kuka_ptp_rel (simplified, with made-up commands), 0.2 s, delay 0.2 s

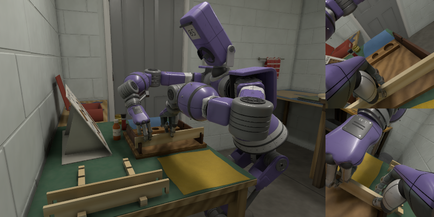R joints 127 16 -98 82 128 -59 -43, 467 101 83, -16 0 -99, -19 98 3, 3, tips 18 36 124, 25 54 125, 5 54 125, -10 43 56. L joints 114 62 -80 137 93 -57 -5, 360 79 85, -2 -1 -100, -20 98 -1, 3, tips 17 -36 124, 25 -54 126, 5 -54 125, -10 -33 66. Torso joints 334. Base. Camera 559 883 395, -19 -95 -23, -98 20 1

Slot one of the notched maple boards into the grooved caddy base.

R: PTP_REL {A1 -0.01, A2 -0.06, A3 -0.08, A4 0.61, A5 -0.33, A6 0.46, A7 0.59}
R: GRIP(0.0)
R: SET_middle({middle_x -0.5, middle_y -0.1, middle_z -1.5})
L: PTP_REL {A1 -0.29, A2 0.58, A3 -0.03, A4 0.59, A5 -0.24, A6 0.18, A7 -0.01}
L: GRIP(0.0)
